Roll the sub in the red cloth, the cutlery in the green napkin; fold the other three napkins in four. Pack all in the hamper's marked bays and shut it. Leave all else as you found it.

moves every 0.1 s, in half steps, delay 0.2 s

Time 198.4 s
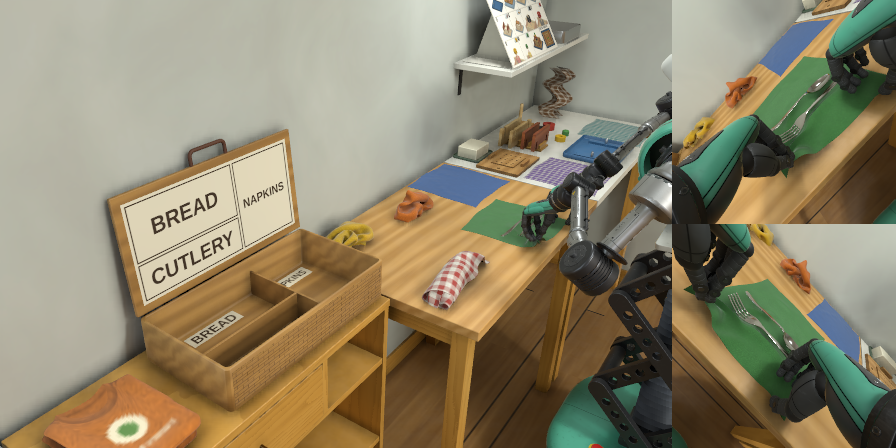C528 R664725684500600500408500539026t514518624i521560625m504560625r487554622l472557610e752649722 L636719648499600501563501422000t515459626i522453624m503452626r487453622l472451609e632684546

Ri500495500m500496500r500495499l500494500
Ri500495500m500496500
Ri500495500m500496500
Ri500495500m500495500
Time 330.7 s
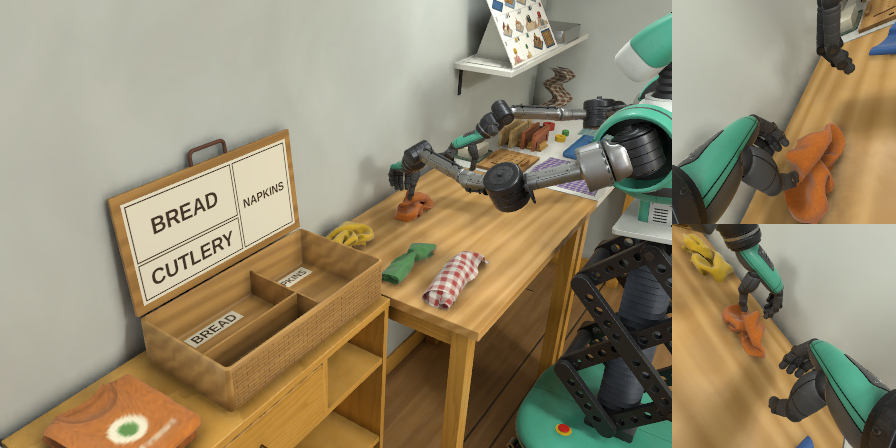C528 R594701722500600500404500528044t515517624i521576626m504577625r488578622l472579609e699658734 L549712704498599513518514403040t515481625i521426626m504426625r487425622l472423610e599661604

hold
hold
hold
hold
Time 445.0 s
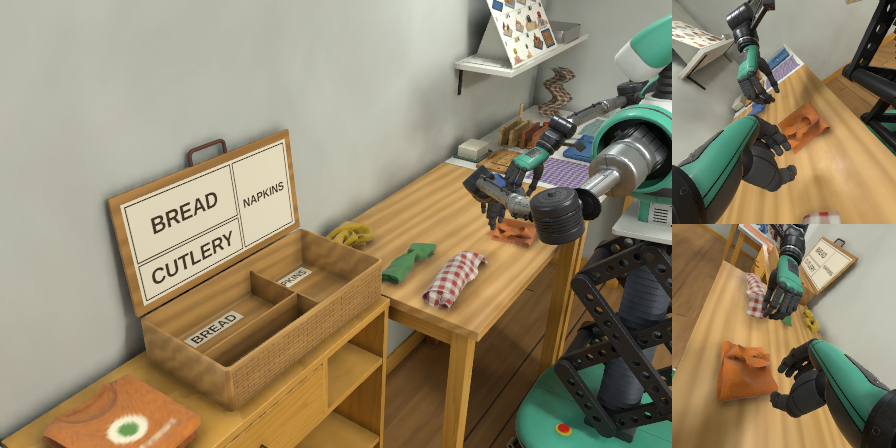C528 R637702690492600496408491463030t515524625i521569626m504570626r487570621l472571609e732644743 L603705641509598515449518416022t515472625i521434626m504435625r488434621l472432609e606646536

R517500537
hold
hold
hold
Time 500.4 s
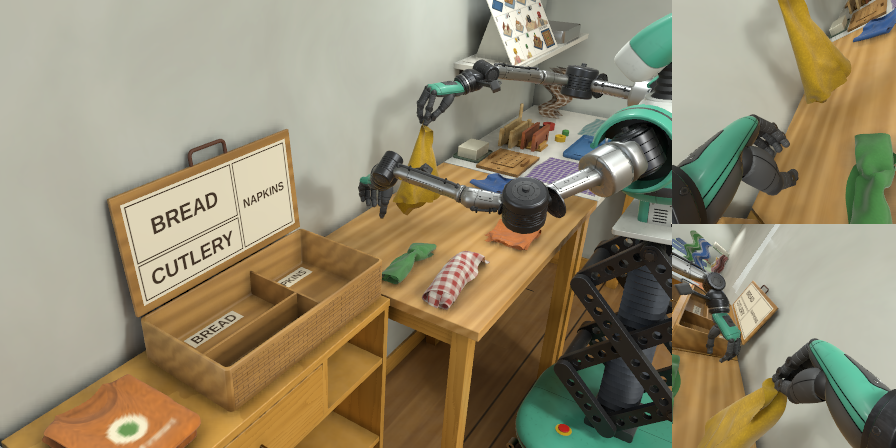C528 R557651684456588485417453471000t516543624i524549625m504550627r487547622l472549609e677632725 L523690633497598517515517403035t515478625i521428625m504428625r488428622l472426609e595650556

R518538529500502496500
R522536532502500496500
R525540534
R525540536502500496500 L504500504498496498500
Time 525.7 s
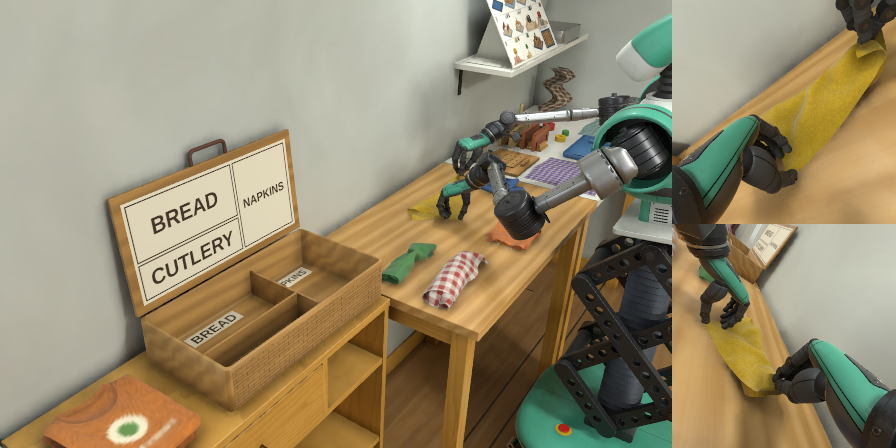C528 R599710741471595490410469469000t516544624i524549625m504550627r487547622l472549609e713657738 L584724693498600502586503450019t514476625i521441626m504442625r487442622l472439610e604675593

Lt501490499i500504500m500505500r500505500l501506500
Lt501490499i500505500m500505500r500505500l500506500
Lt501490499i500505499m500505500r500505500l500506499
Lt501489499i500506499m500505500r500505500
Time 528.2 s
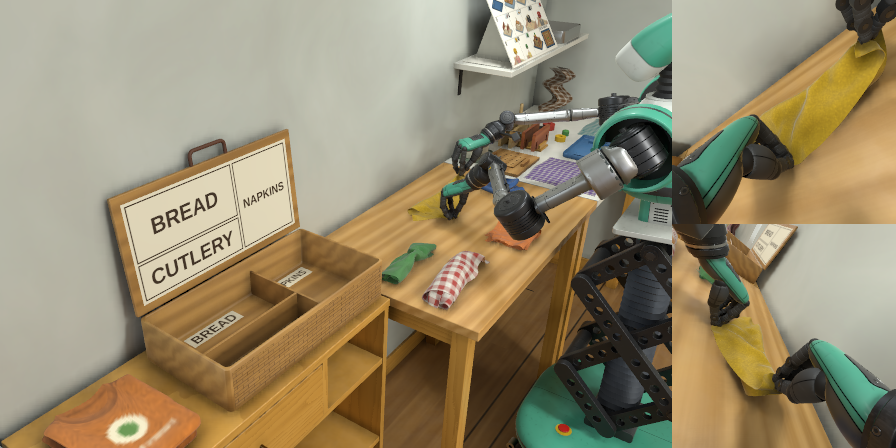C528 R599710741471595490410469469000t516544624i524549625m504550627r487547622l472549609e713657738 L584724693497600502586504450000t515460625i517451625m504452626r487453622l472451609e604675593

hold
L502512496
Lm500508496
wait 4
L500494496498504500500
L498476496498508498500
L496460498500510498500
L496456500500510498500
L494454500500510500500
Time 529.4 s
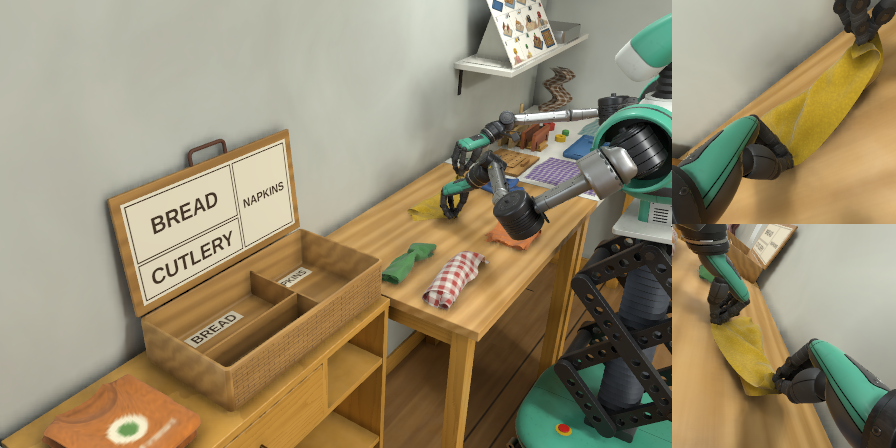C528 R599711741471595490410469469000t516544624i524549625m504550627r487547622l472549609e713657738 L583720692498600502584502446000t515460625i517451625m504452626r487453622l472451609e603674592

L496456502500510500500
L498474502
L498490500
hold
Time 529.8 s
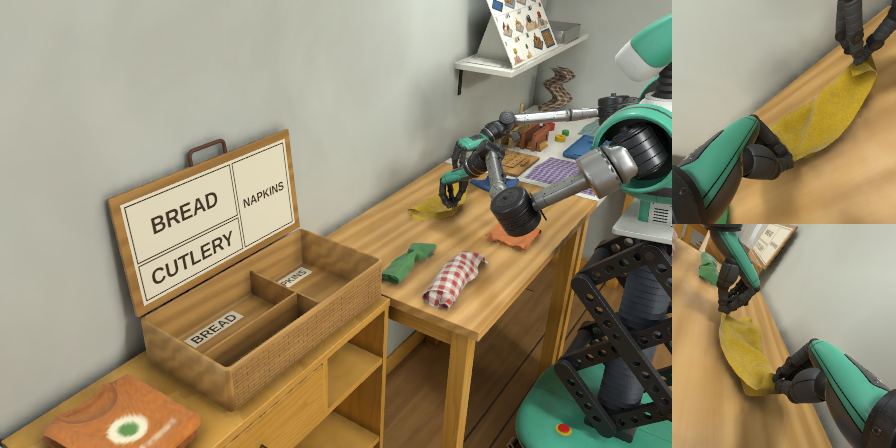C528 R599710741471595490410469469000t516544624i524549625m504550627r487547622l472549609e713656738 L583712693498600502581502441000t515460625i517451625m504452626r487453622l472451609e601671591

hold
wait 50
R496478498500504498500 L490480501498502500500
R492458495502508494500 L480458501498504498500e484476503
R488446495503510492500 L474446502500506498500
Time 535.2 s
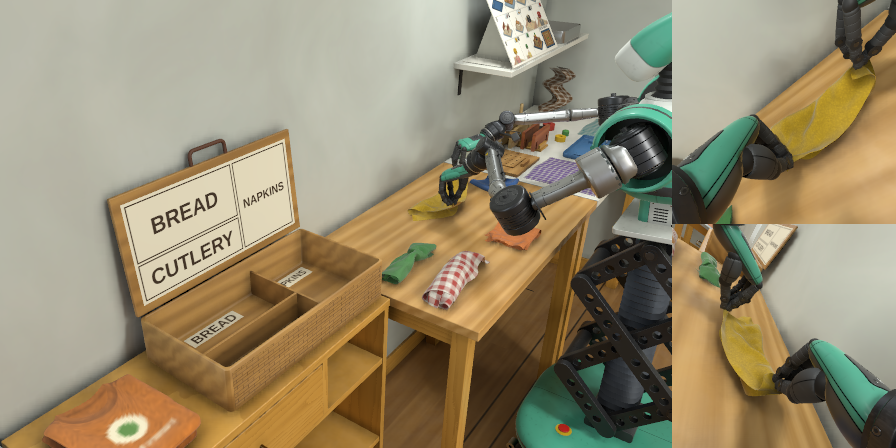C528 R599709741471595490410470470000t516544624i524549625m504550627r487547622l472549609e713656739 L582711693498600501580502441000t515460625i517451625m504452626r487453622l472451609e601670591

R487450493503510490500 L472448500
R488448495501510490500e485458509 L472448502500504500500
R486448495501510490500 L472448502500504500500
R486448495503508490500 L470448504500506500500
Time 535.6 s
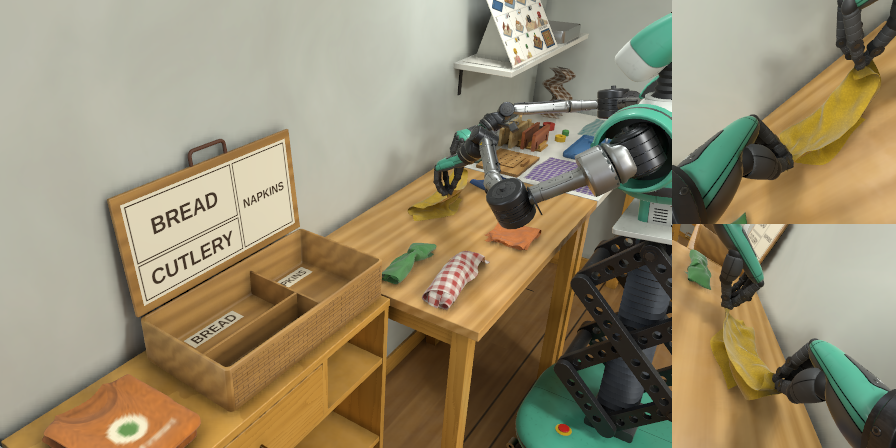C528 R596700741476597494406476475000t516544624i524549625m504550627r487547622l472549609e711648741 L577701693499600501579501438000t515460625i517451625m504452626r487453622l472451609e597665592

R484448495503508490500 L470448504498506500500
R484448495503510492500 L470448504
R482448497503510492500 L468448504500504500500
R482448497501510492500 L466448504500506500500
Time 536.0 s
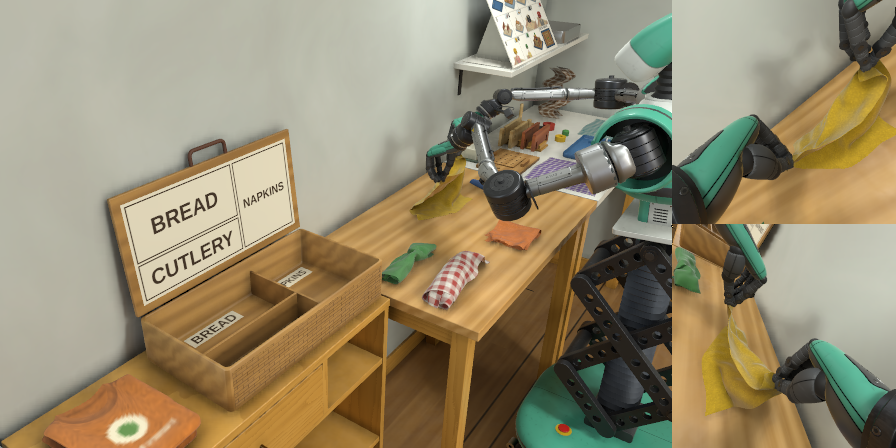C528 R593688740484599497403483482000t516544624i524549625m504550627r487547622l472549609e706641741 L570689694499600500576500435000t515460625i517451625m504452626r487453622l472451609e595660594

R480448497501510492500 L466446504500508500500
R480450497501508492500 L464446507500506500500
R480448497501508492500 L464446507502506500500e491464515
R478448500501510492500 L464446507502506500500
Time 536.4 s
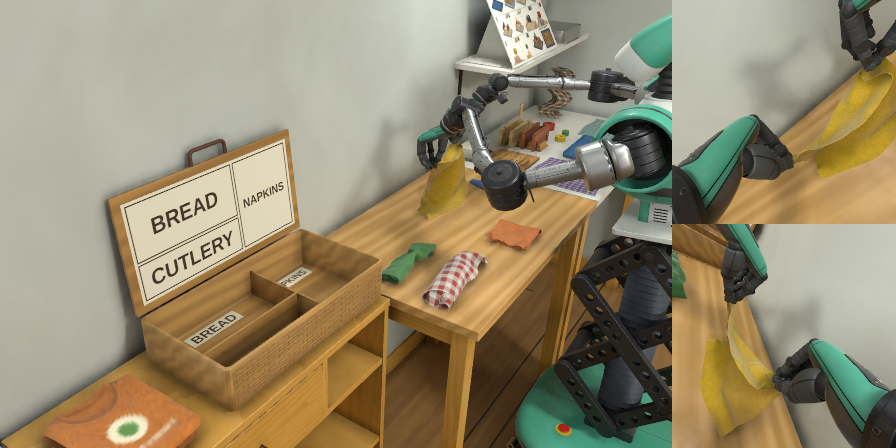C528 R589678740489599499401489489000t516544624i524549625m504550627r487547622l472549609e700635740 L563678695500600500573500432000t515460625i517451625m504452626r487453622l472451609e594654597

R476448500501510492500 L460446507500506500500
R474450500501510492500 L460448507500506500500
R472448500499510492500e458464477 L458446507500508502500
R472450502501510492500e458462473 L459446509502508502500
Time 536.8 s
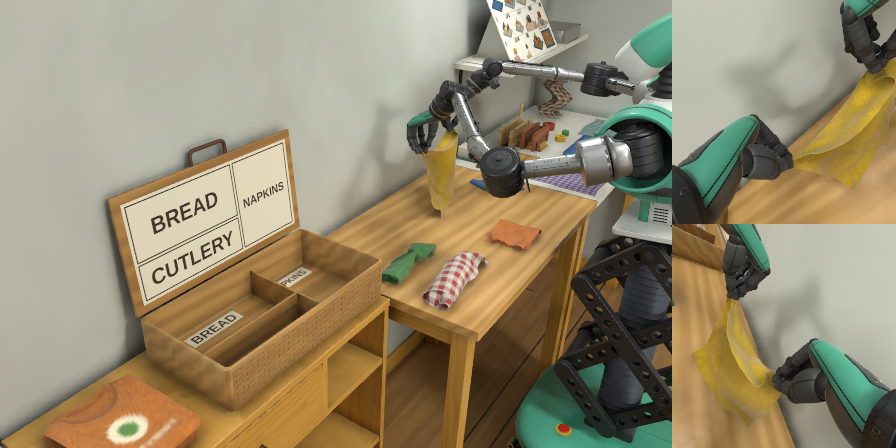C528 R585668740494600500400494495000t516544624i524549625m504550627r487547622l472549609e693629736 L556669696500600500570499429000t515460625i517451625m504452626r487453622l472451609e593647601

R474452502502508494500e460466473 L461448509502506500500
R482468499502506496500 L476464506
L492488501
R500498500 L500498500500500502500
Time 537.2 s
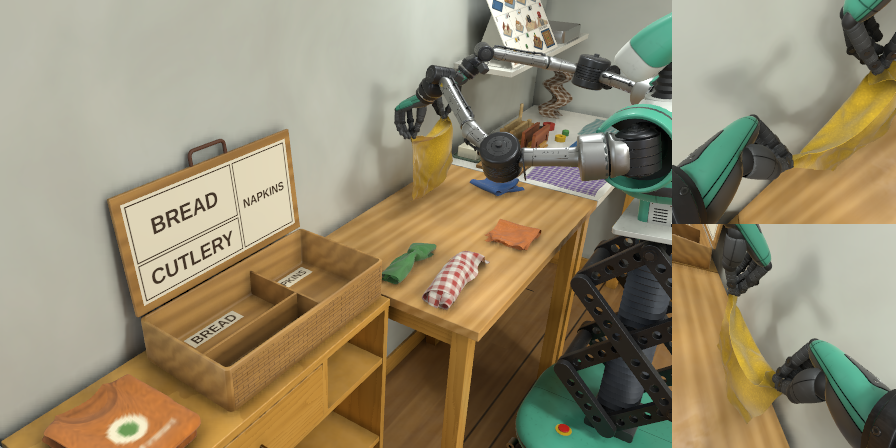C528 R579658740500600500400500502000t516544624i524549625m504550627r487547622l472549609e685623731 L547658698501600500567500425000t515460625i517451625m504452626r487453622l472451609e593640606

hold
hold
hold
hold
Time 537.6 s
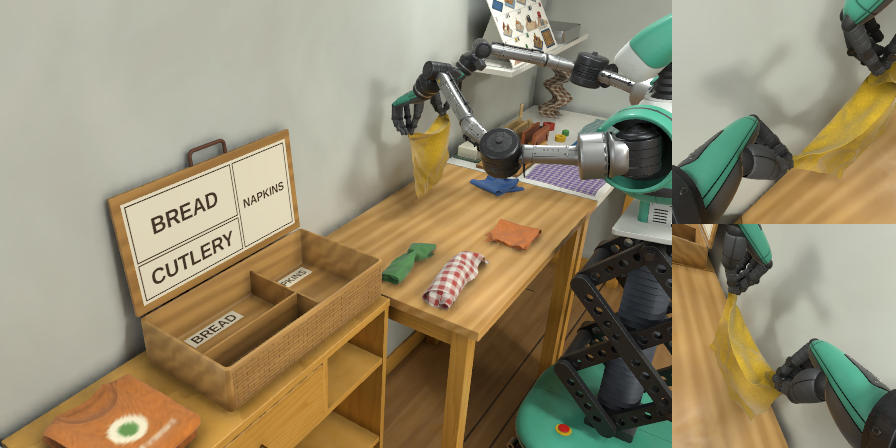C528 R579658740500600500400500502000t516544624i524549625m504550627r487547622l472549609e685622731 L547658698500600500567500425000t515460625i517451625m504452626r487453622l472451609e593640606

hold
hold
R502498498
hold
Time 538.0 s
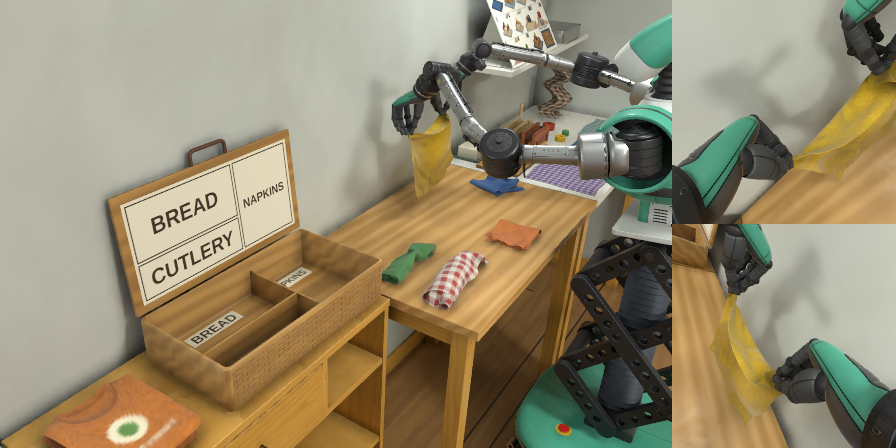C528 R579658740500600501400500502000t516544624i524549625m504550627r487547622l472549609e685622731 L547658698500600500567500425000t515460625i517451625m504452626r487453622l472451609e593640606

hold
R500500500
hold
hold
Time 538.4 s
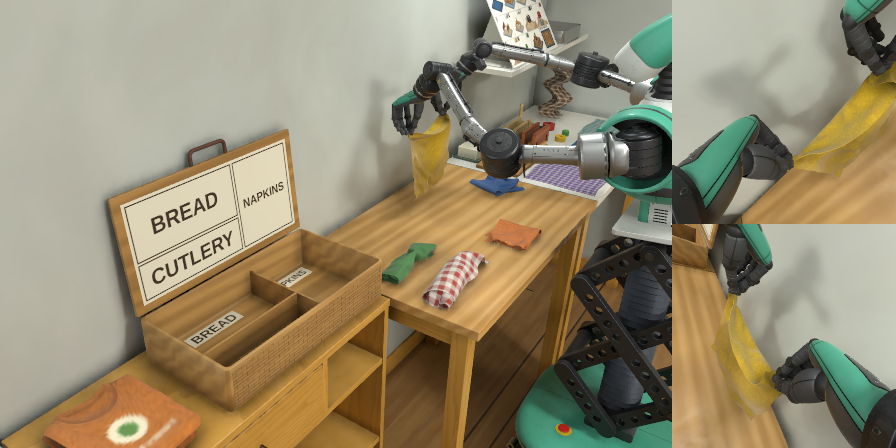C528 R579658740500600501400500502000t516544624i524549625m504550627r487547622l472549609e685622731 L547658698500600500567500425000t515460625i517451625m504452626r487453622l472451609e593640606

hold
hold
hold
hold
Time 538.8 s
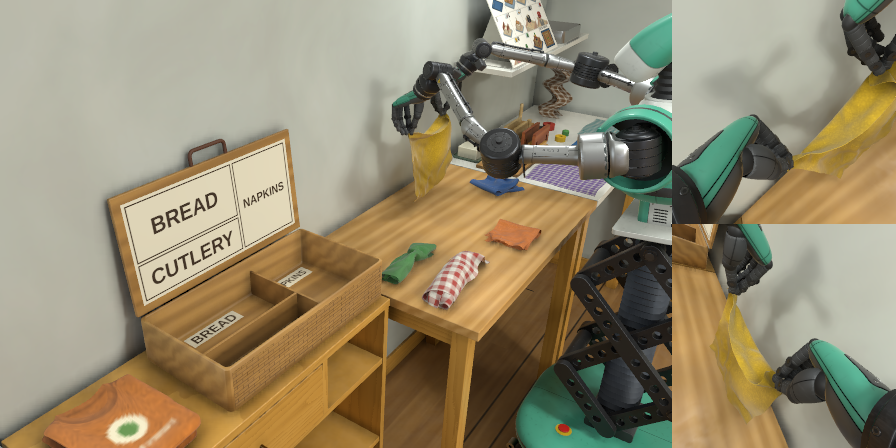C528 R579658740500600501400500502000t516544624i524549625m504550627r487547622l472549609e685622731 L547658698500600500567500425000t515460625i517451625m504452626r487453622l472451609e593640606

hold
hold
hold
hold
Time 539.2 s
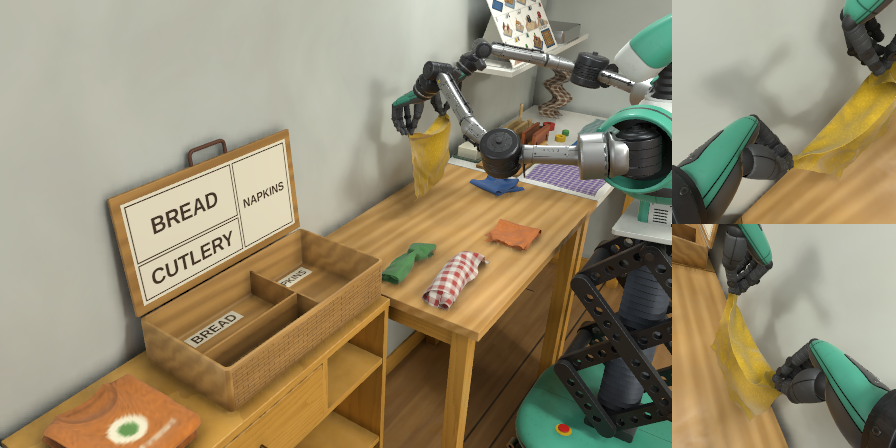C528 R579658740500600501400500502000t516544624i524549625m504550627r487547622l472549609e685622731 L547658698500600500567500425000t515460625i517451625m504452626r487453622l472451609e593640606

hold
hold
hold
hold
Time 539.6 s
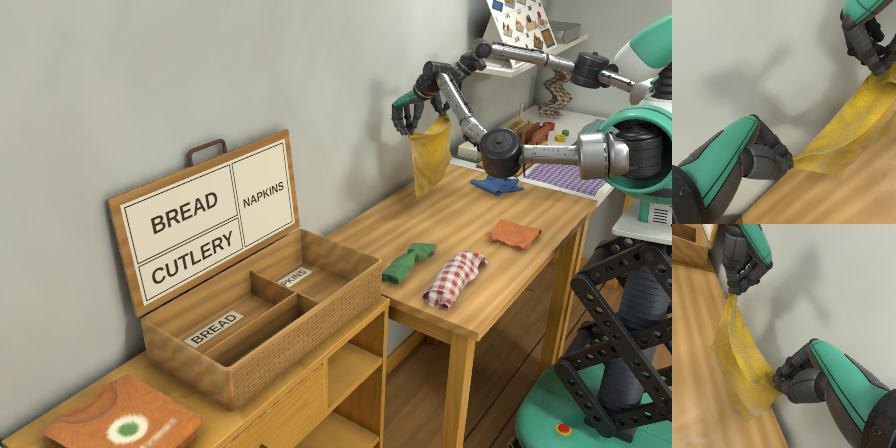C528 R579658740500600501400500502000t516544624i524549625m504550627r487547622l472549609e685622731 L547658698500600500567500425000t515460625i517451625m504452626r487453622l472451609e593640606

hold
hold
hold
hold
hold
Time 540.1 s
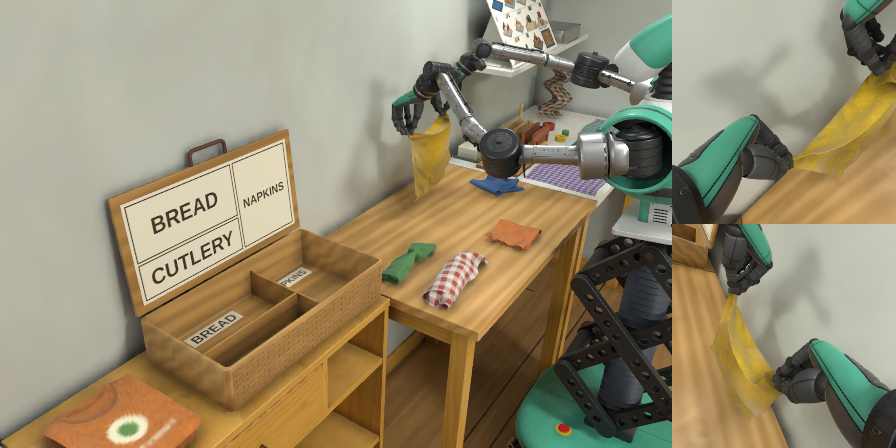C528 R579658740500600501400500502000t516544624i524549625m504550627r487547622l472549609e685622731 L547658698500600500567500425000t515460625i517451625m504452626r487453622l472451609e593640606

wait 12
R500518498498504500500 L500502500
R498536496498510500500 L500506500500498500500
R498546496500512500500 L500512500
R498540494500512502500 L500514500500498500500
R504536494500510502500 L506516494500498500500
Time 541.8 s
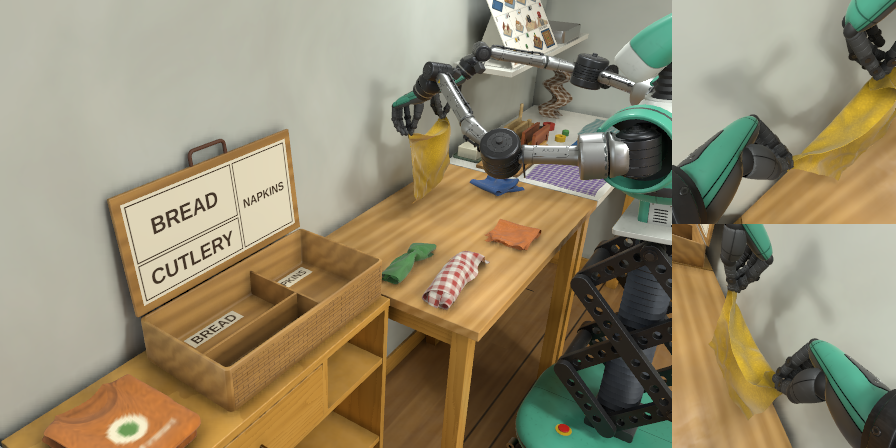C528 R579663740500600500400500507000t516544624i524549625m504550627r487547622l472549609e685625732 L547659698500600501567500426000t515460625i517451625m504452626r487453622l472451609e593641606

R513532491500506500500 L513518489
R523528484500506500500 L525522482500498500500
R532528476500506500500 L532526478
R540526471500506500500 L540528473
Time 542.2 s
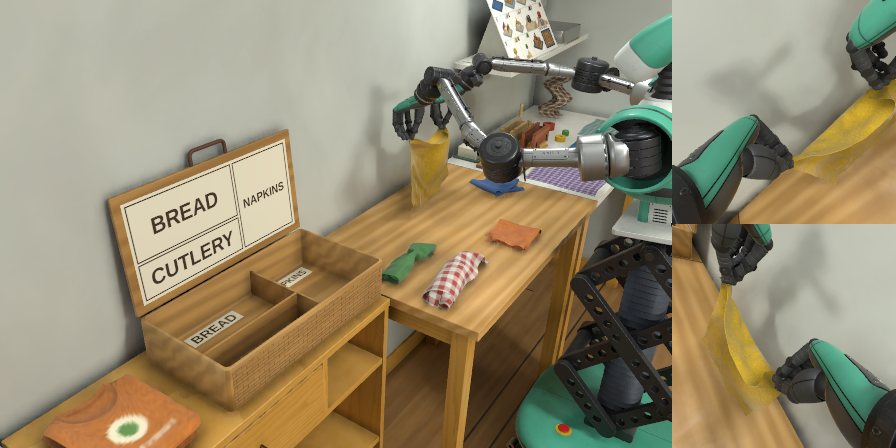C528 R580670738500600500401500513000t516544624i524549625m504550627r487547622l472549609e689627734 L549662697500600501568501427000t515460625i517451625m504452626r487453622l472451609e592644602

R544524471500506500500 L544528469
R544526471498506500500e537500517 L544530467498498498500
R542528471498504498500 L542530469
R540526471 L542530471
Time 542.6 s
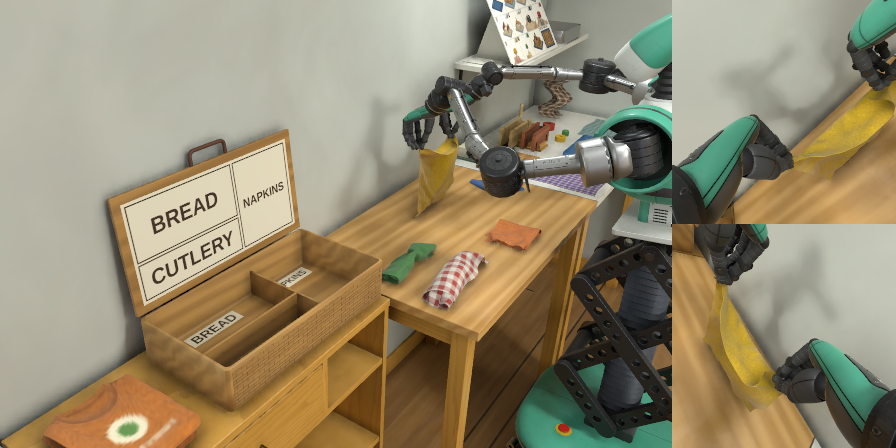C528 R588676732499600501402499518000t516544624i524549625m504550627r487547622l472549609e697629739 L557668691500600501569501427000t515460625i517451625m504452626r487453622l472451609e592651594

R540530471 L542530471
R538528473500500500500 L540528471
R538530471 L540528469e501512460
R540530471 L542530469
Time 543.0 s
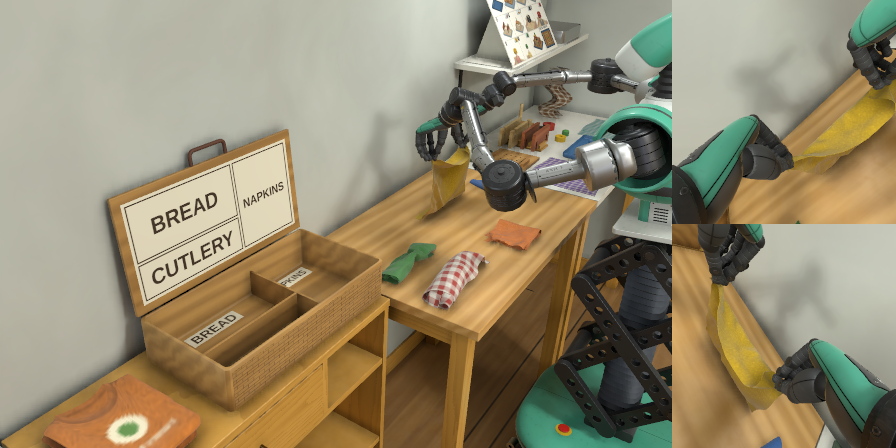C528 R596682726500600500402500519000t516544624i524549625m504550627r487547622l472549609e703630741 L566674685500600500569500428000t515460625i517451625m504452626r487453622l472451609e593655586

R542530471e527504508 L544530469
R540530473 L544528469
R540530471 L542530469
R538530473 L540530471
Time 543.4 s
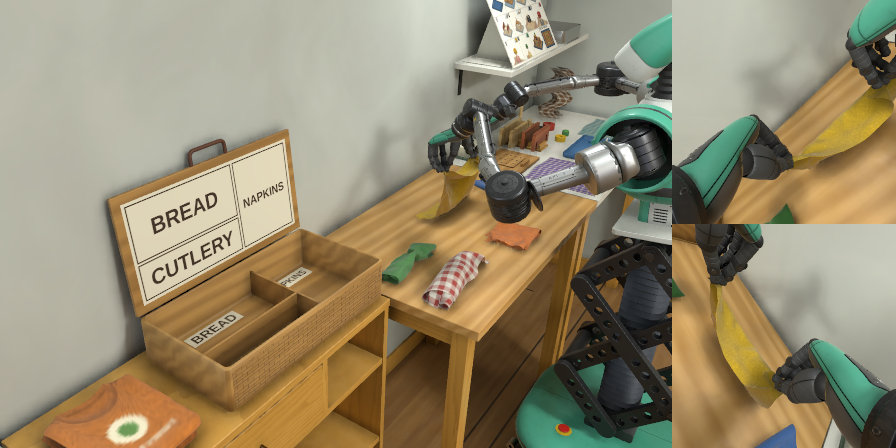C528 R606689719499600500402499519000t516544624i524549625m504550627r487547622l472549609e709632743 L576681677500600500569500428000t515460625i517451625m504452626r487453622l472451609e593658577

R538530473 L540530471
R536530473 L540530471
R536530473 L540530471
R536530473 L540530473
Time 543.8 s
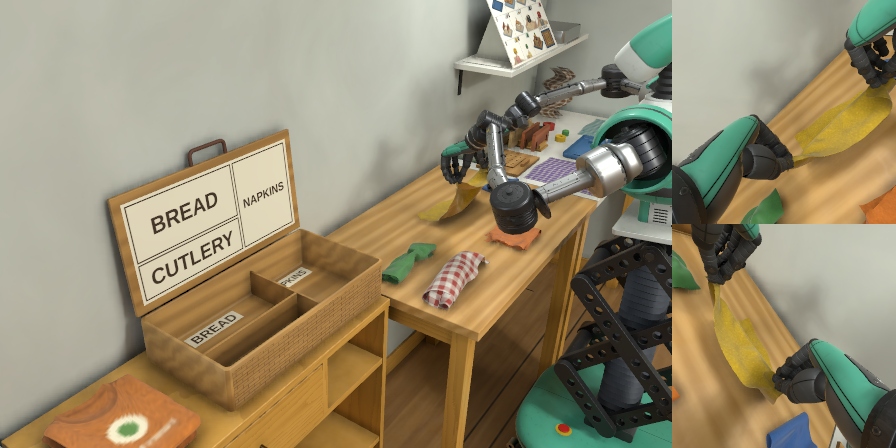C528 R613695714499600500402499519000t516544624i524549625m504550627r487547622l472549609e714635744 L584688671500600500569500428000t515460625i517451625m504452626r487453622l472451609e596661570

R536528475 L538530473
R536530475e516506501 L538530471
R532528476 L536528473
R521518484 L523518482
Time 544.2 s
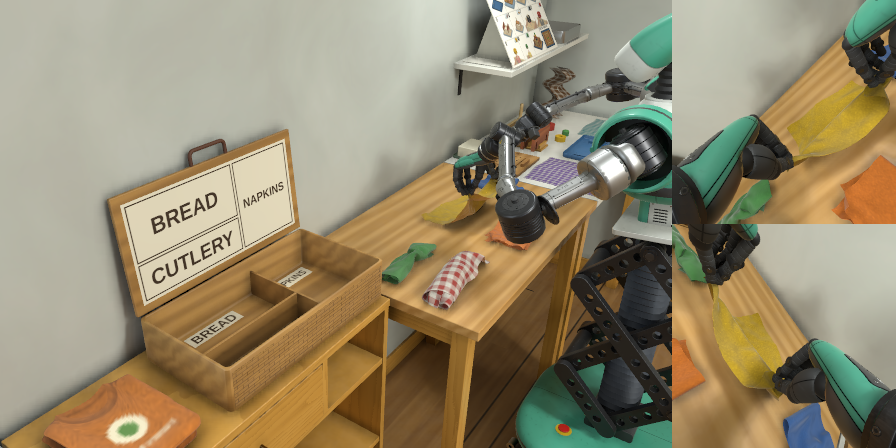C528 R620701709499600500402499519000t516544624i524549625m504550627r487547622l472549609e718637744 L591693666500600500569500428000t515460625i517451625m504452626r487453622l472451609e598663564

R510506493498500498500
R500500500
hold
hold
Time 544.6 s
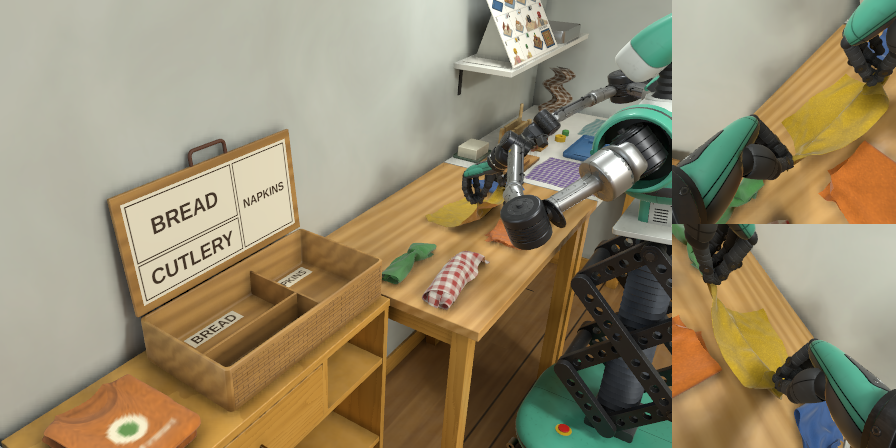C528 R624704706500600500402500519000t516544624i524549625m504550627r487547622l472549609e719638744 L595697663500600500569500428000t515460625i517451625m504452626r487453622l472451609e599663561

hold
hold
hold
hold
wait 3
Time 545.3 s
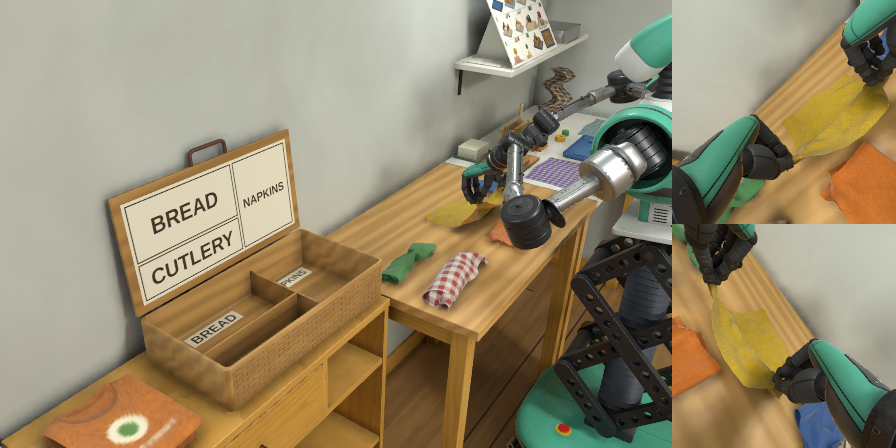C528 R623704706500600500402500519000t516544624i524549625m504550627r487547622l472549609e719638744 L595697663500600500569500428000t515460625i517451625m504452626r487453622l472451609e599663561

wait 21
R494500506500502500500 L487502511500502500500
R489502511500504500500 L474504522500504500500
R485504513500506500500 L468506528500506500500
R483506513 L470510528
R485506513502504502500 L470512526500504500500
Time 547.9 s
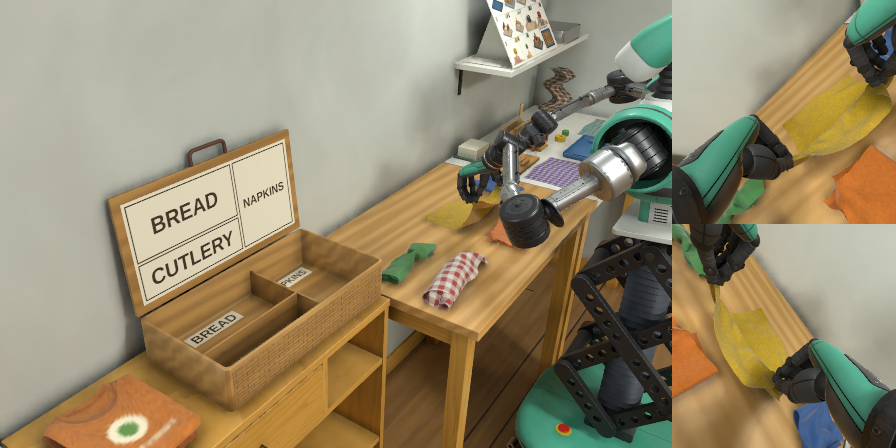C528 R622704708500600500402500521000t516544624i524549625m504550627r487547622l472549609e718638744 L590697667500600500567500426000t515460625i517451625m504452626r487453622l472451609e598664564

R485506511500506502500 L470512524502504500500e495498516
R485508511500506500500 L470512524502506502500
R485510511500504500500 L472514524
R485512511500504500500 L472516524500504500500
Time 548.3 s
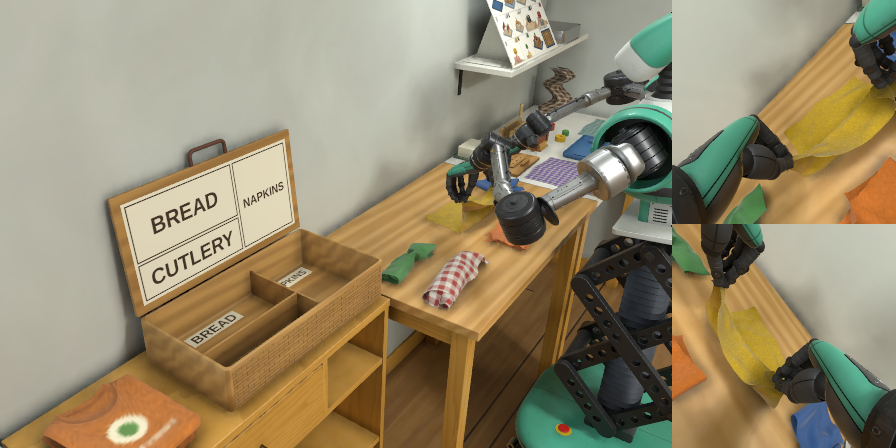C528 R618706711500600500403500525000t516544624i524549625m504550627r487547622l472549609e716639743 L584700672500600500565500424000t515460625i517451625m504452626r487453622l472451609e598664568

R485514511500504500500 L470520524500504500500
R485516511500504500500 L470524524
R487518513500504502500 L470528526502504502500
R487520511500504502500 L472528524
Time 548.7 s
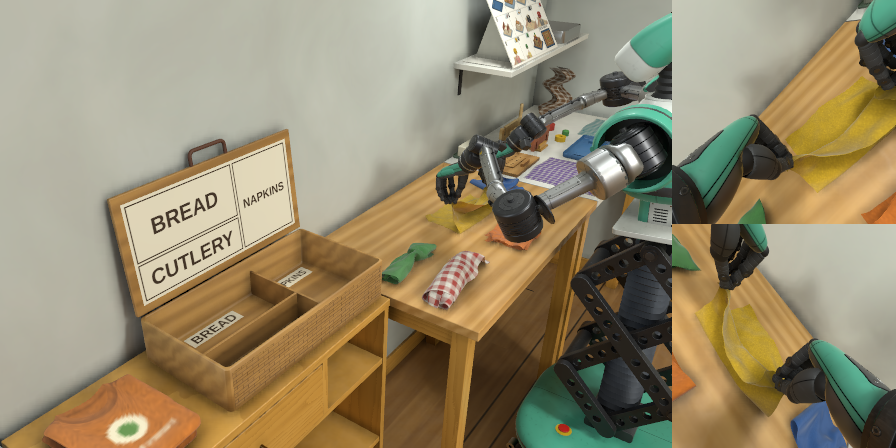C528 R615710714500600500404500528000t516544624i524549625m504550627r487547622l472549609e713641743 L577705678500600500563499422000t515460625i517451625m504452626r487453622l472451609e597665573

R487522511 L474530522500504500500
R487522509500504500500 L475530520500504500500
R489520509 L477528520
R491520509500502500500 L481526517
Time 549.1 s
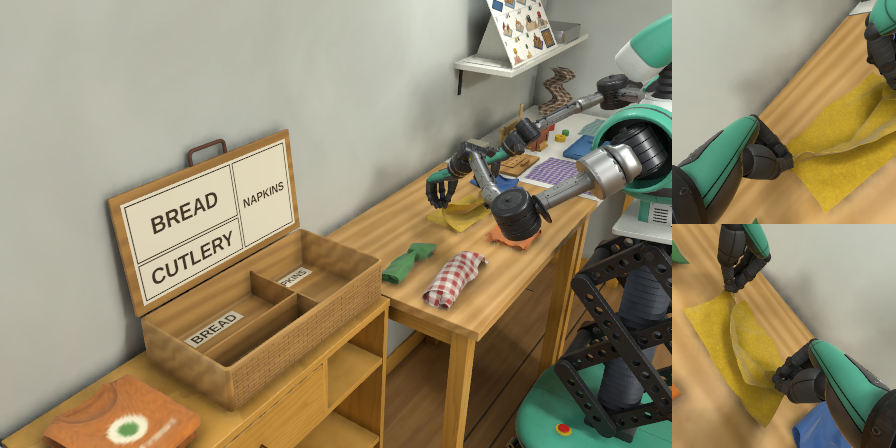C528 R612714716500600500405500530000t516544624i524549625m504550627r487547622l472549609e711643742 L572711683500600500560499420000t515460625i517451625m504452626r487453622l472451609e598667578

R492518507500502500500 L483524515502502502500
R492518507 L485522513
R492516505500502500500e490502497 L487522511500502500500
R494518504e490502497 L487522509
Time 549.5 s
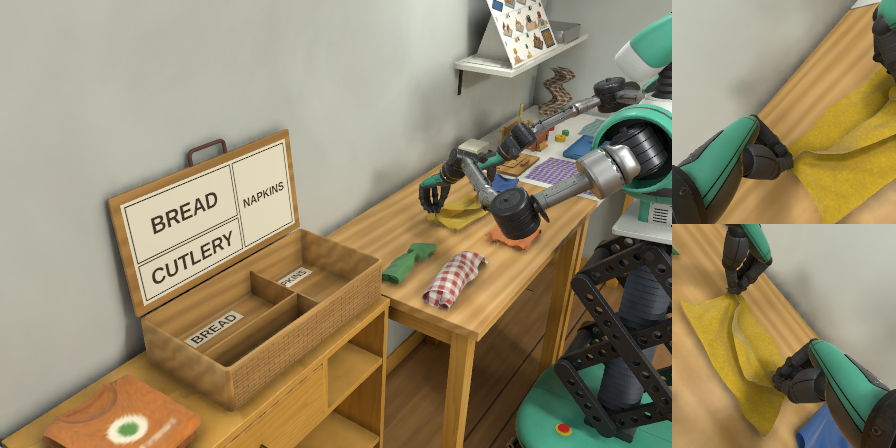C528 R610718717500600500405500532000t516544624i524549625m504550627r487547622l472549609e709645741 L568717686500600500559500419000t515460625i517451625m504452626r487453622l472451609e599668582

R494516504 L489520509
R498510504500502500500 L494514504
hold
hold
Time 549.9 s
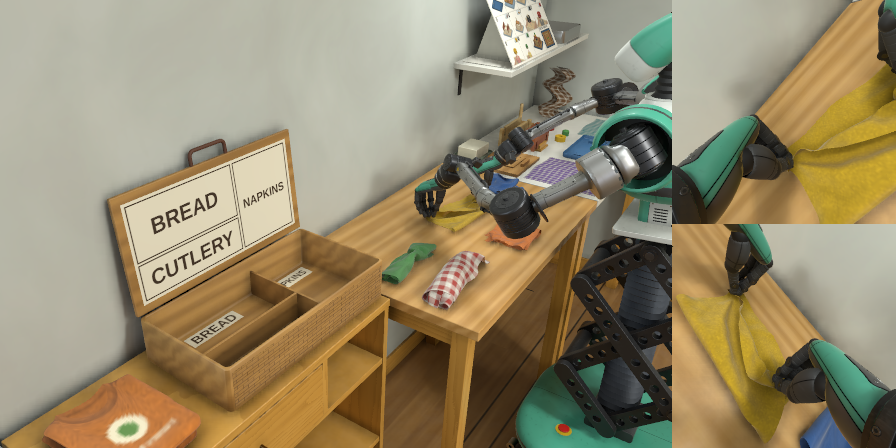C528 R609721718500600500406500533000t516544624i524549625m504550627r487547622l472549609e707646740 L566721688500600500559500419000t515460625i517451625m504452626r487453622l472451609e599669585

hold
hold
hold
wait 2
L500498500
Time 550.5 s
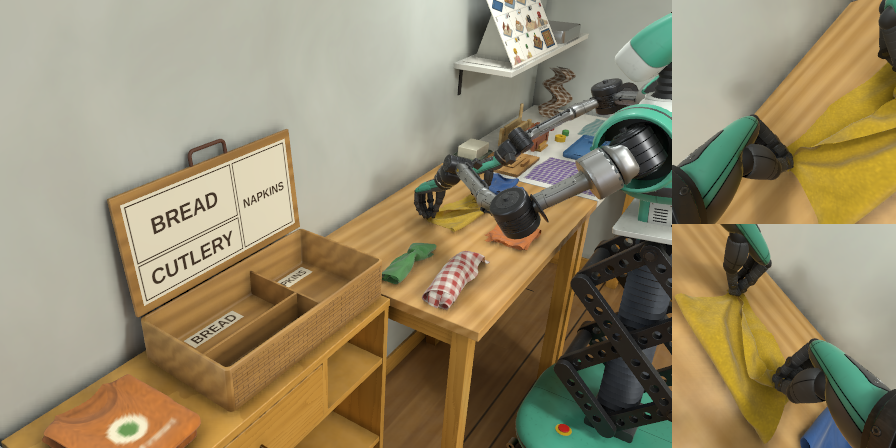C528 R610721718500600500406500533000t516544624i524549625m504550627r487547622l472549609e708646741 L566721688500600500559500419000t515460625i517451625m504452626r487453622l472451609e599669584

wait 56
R498500500t501518491i496489495m501491495l500501500 L500500502t503476490i502512495m501506497r500499500
R496500500t500507496i497496498m500500497r500507501l500506500 L498500504t502487495i502505498m500498499r499492501l498493501
R496500502t499490500i498510501m500512499r499516501l498519501 Lt501506499i502491501m500490499r500487501l499484501
R496498502t499481501i498518500m501517499r500519500l500518500 L498498504t500516500i502482501m500477502r499481500l500482501
R496498502t500480501m501514499r501512499 L496498504t500517500i501484501m500482500r501484500l501488500
R496498502t500488501i499511500m500509500r501508499l501507499 L496498504t500511500i502488500r501492499l501492499
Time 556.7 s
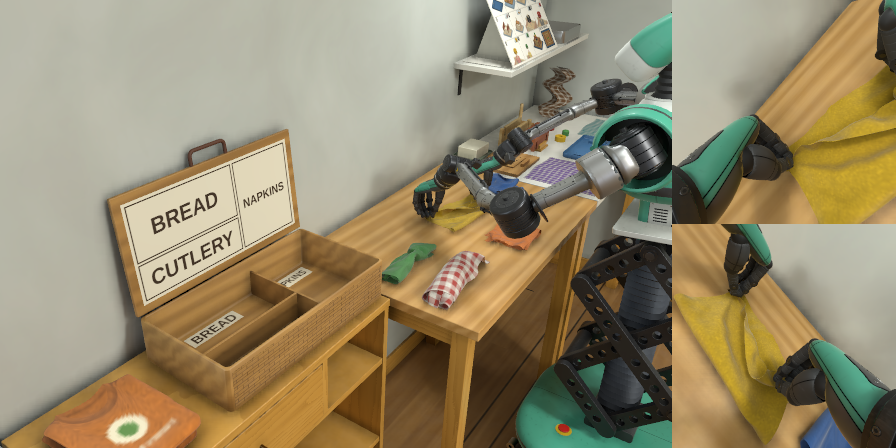C528 R609721719500600500406500533009t515535624i522559626m504561626r487562622l471565610e707646740 L566721688500600500559500419008t515465624i519442626m504440626r487440622l471436610e599669585

R496500504t500496500 L496500504m500498499r501497499
R496500504500502500500 L498500504
R496500502 L498500504r500499500
R494500502500502500500l501500500 L496498504
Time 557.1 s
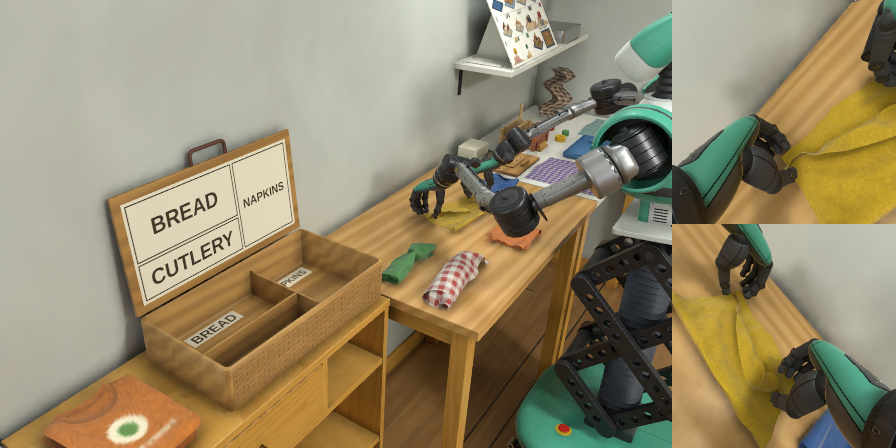C528 R608721719500600500406500533030t515524624i521569626m504569625r488569621l472571609e706646740 L565721689500600500559500419030t515476624i521431626m504431625r488431621l472429609e599669586

R494498504500502500500 L496498504
R494498504500504500500 L496500504
R494500504 L496500504
R494500504502502500500 L496500504
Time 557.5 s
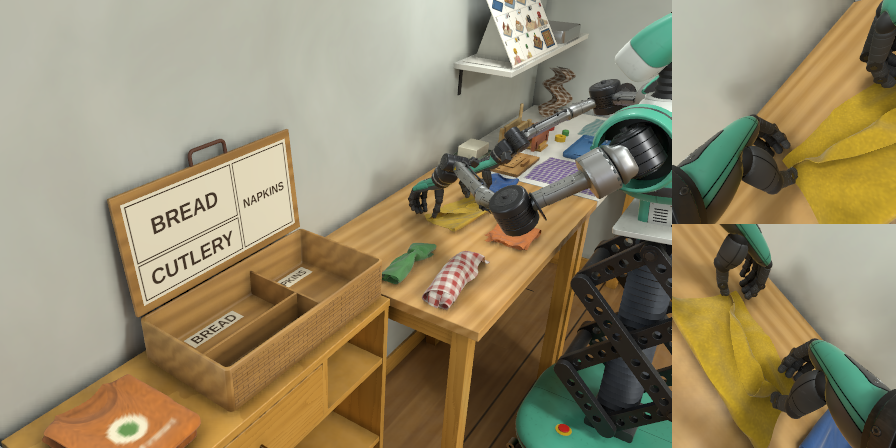C528 R607721720500600500406500535030t515524624i521569626m504569625r488570621l473572609e705646740 L564721690500600500559500419031t515476624i521430626m504430625r488431622l472428609e599669588

R492500507502502500500 L498498506
R489498509 L498498506
R487500511500504500500 L496498506
R487500513 L494500504
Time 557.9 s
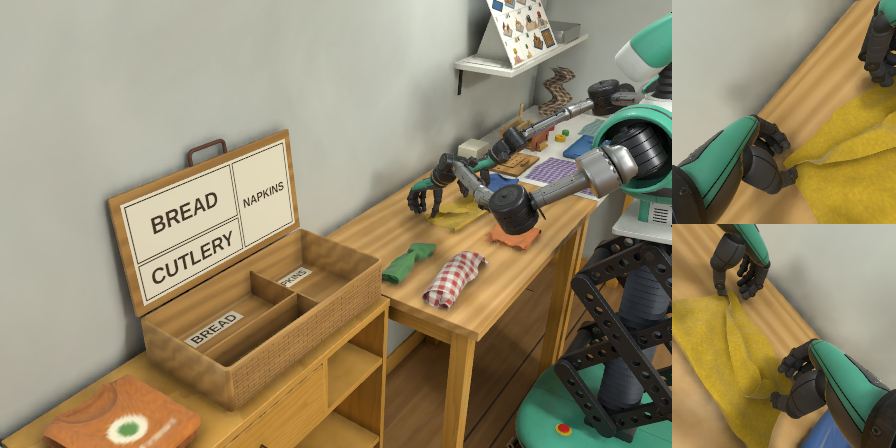C528 R605721721500600500407500536030t515524624i521569626m504569625r488570621l473572609e704646739 L564720691500600500559500419031t515476624i521430626m504430625r488431622l472428609e599669589

R485500515500504500500 L496498504
R485500517 L496498506
R485500517500502502500 L496498506
R485500517500502502500 L496498506
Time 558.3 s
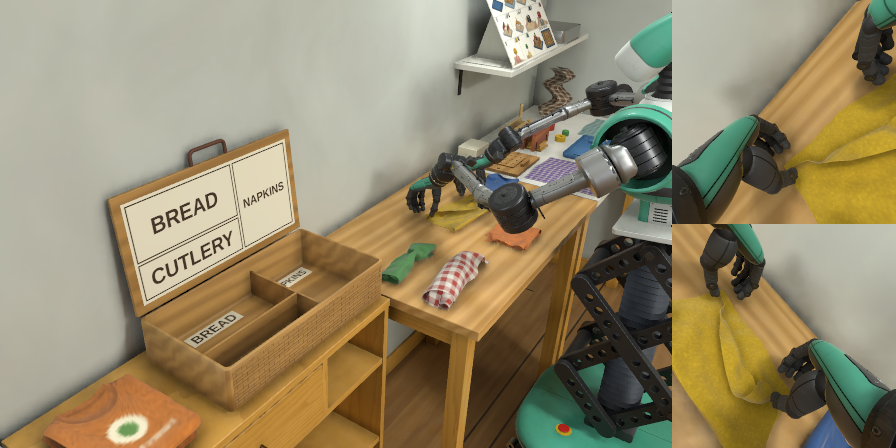C528 R602721724500600500408500539030t515524624i521569626m504569625r488570621l473572609e702647738 L563720692500600500559500419031t515476624i521430626m504430625r488431622l472428609e599669590

R485500517500504500500 L496496504
R485498515 L496496504
R487492513500502500500e492490499 L494492502
R487484513 L492484501
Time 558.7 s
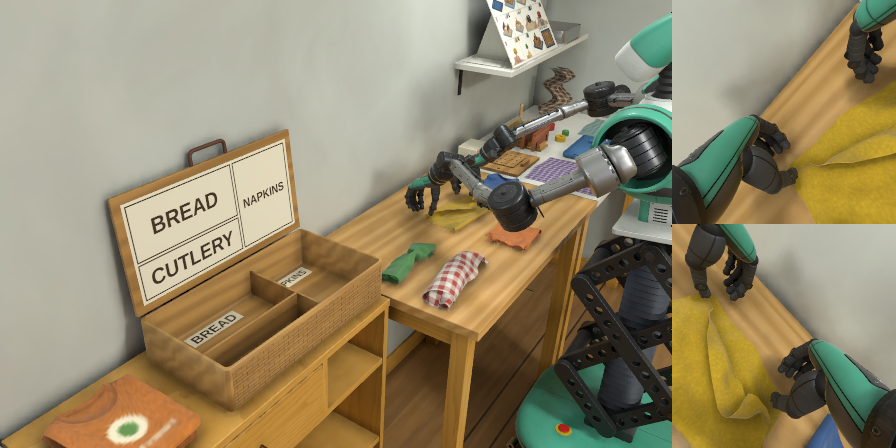C528 R599722728500600500409500540030t515524624i521569626m504569625r488570621l473572609e700647738 L562720694500600500559500419031t515476624i521430626m504430625r488431622l472428609e599668592

R489474513 L492474501
R489464513 L492464501e490480499
R491458511 L490456499
R491458509 L490456497
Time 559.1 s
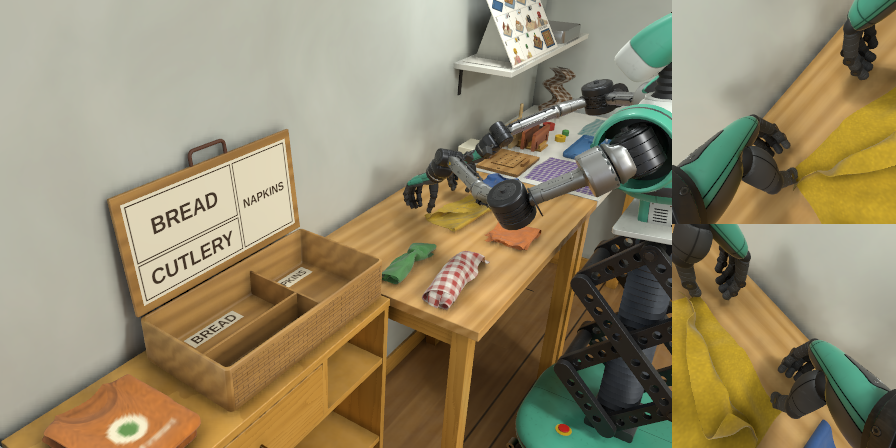C528 R596717731500600500409500541030t515524624i521569626m504569625r488570621l473572609e698644738 L560715694500600500559500419031t515476624i521430626m504430625r488431622l472428609e598666592

R494472504 L494472498500502500500
R498488502
hold
hold
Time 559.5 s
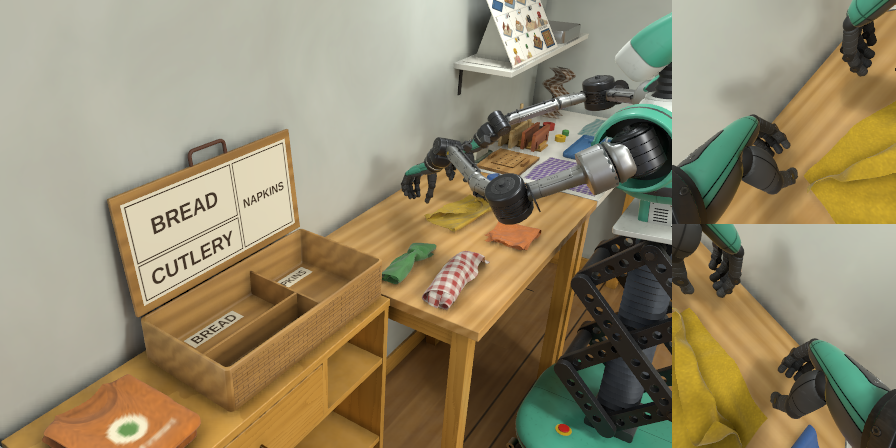C528 R595711732500600500409500541030t515524624i521569626m504569625r488570621l473572609e698642738 L559709694500600500558500419031t515476624i521430626m504430625r488431622l472428609e597664592

R531486514500494500500 L522492504t500505500i500495500m500495500r500494500l500495500
R560470528500488500500 L543488511502502502500t500510500i500490500m500489500r500489500l500489500
R575462535500484502500 L555488514502504502500t500514500i500487500m500486500r500487500l501488500
R572466531500484500500e578474522 L555490514502504502500t500510500r500491500
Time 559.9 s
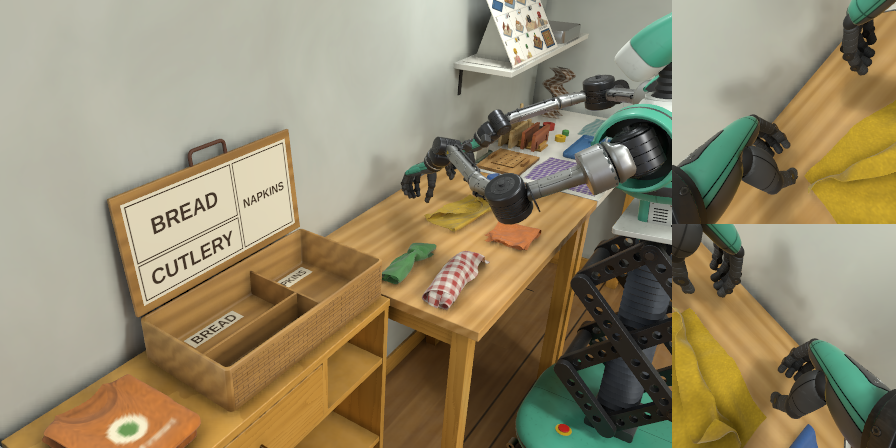C528 R599709734500600500408500538030t515524624i521569626m504570625r488570621l473572609e705640741 L561709694500600500558500419036t515479624i521427626m504427625r488427622l472425609e597664592

R570470529500484498500e573474517 L553492514502504502500m500496500r500495500
R566472525500484498500 L551496516502504502500l500497500
R564474523500484500500 L551496516502504500500
R564478523500484500500 L553498518502504500500
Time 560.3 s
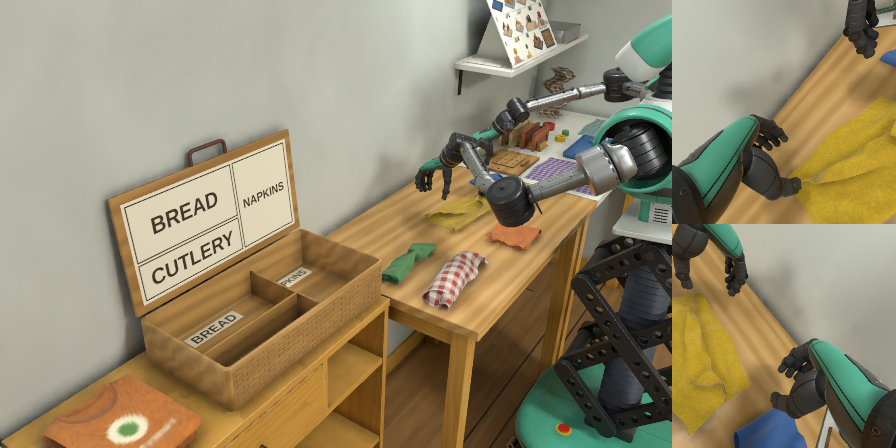C528 R615701741500600500403500526030t515524624i521569626m504570625r488570621l473572609e721636744 L574707698498600502556503417059t515491624i521416626m504416625r488415622l473414609e598666592

R562480522500486500500 L553498518502504502500
R559482518500486498500 L553500518502504502500
R559484516500484498500 L558502520504506502500
R559486516500482498500 L560508524504506502500e509508515
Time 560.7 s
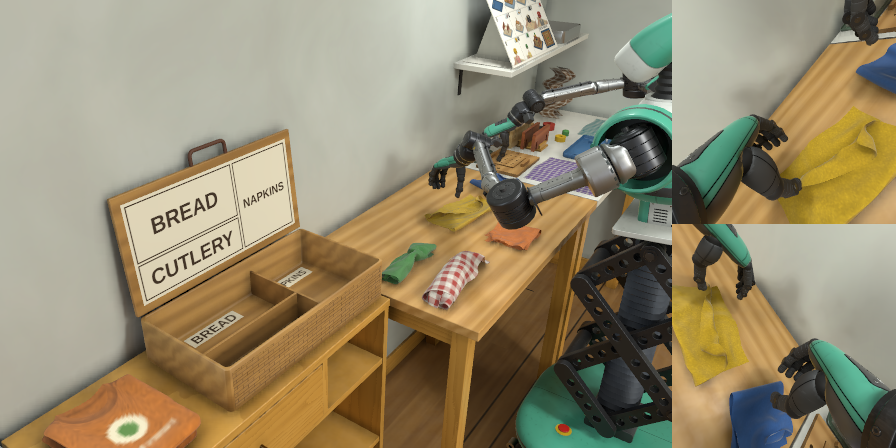C528 R628697745499600501401499516030t515524624i521569626m504570625r488570621l473572609e735634744 L585706702497600504553505415060t515491624i521416626m504416625r488415622l473413609e600668594

R559488514500482500500 L566514527504506502500
R559488512500484500500 L568516529504504502500
R559490510500484500500 L566522527504504502500
R553492508500484498500 L558524526504504502500
